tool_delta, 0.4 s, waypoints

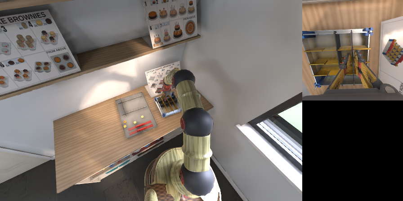R 146 985 686, 0 100 0, -36 0 93, 13. Base. Camera 1866, 0 83 56, 100 0 0

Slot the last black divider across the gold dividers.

R507500446500500494500 B500500500
